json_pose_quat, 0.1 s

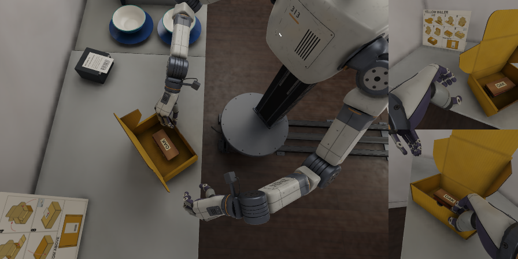R 538 -88 838, 4 39 -92, 95 27 16, 0, tips 16 43 123, 21 57 125, 4 53 125, -13 50 122, -27 53 109. L 617 187 922, -1 -58 -81, -100 2 0, 40, tips 15 -20 125, 21 -74 125, 4 -74 126, -12 -75 122, -27 -77 109. Base. Camera 662 229 1728, -19 -26 -95, -83 55 1
{"right": {"position": [0.538, -0.088, 0.838], "rotation": [0.103, -0.578, -0.791, -0.173], "gripper": 0.000, "thumb": [0.016, 0.043, 0.123], "index": [0.021, 0.057, 0.125], "middle": [0.004, 0.053, 0.125], "ring": [-0.013, 0.050, 0.122], "little": [-0.027, 0.053, 0.109]}, "left": {"position": [0.617, 0.187, 0.922], "rotation": [0.216, 0.665, -0.682, 0.214], "gripper": 0.040, "thumb": [0.015, -0.020, 0.125], "index": [0.021, -0.074, 0.125], "middle": [0.004, -0.074, 0.126], "ring": [-0.012, -0.075, 0.122], "little": [-0.027, -0.077, 0.109]}, "base": [0.000, 0.000, 0.000]}

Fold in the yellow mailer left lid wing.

{"right": {"position": [0.538, -0.088, 0.839], "rotation": [0.104, -0.579, -0.790, -0.176], "thumb": [0.019, 0.071, 0.108], "index": [0.020, 0.039, 0.117], "middle": [0.005, 0.044, 0.120], "ring": [-0.013, 0.051, 0.122], "little": [-0.028, 0.051, 0.109]}, "left": {"position": [0.636, 0.182, 0.918], "rotation": [0.241, 0.667, -0.661, 0.247], "gripper": 0.039, "ring": [-0.012, -0.074, 0.122], "little": [-0.028, -0.077, 0.109]}}
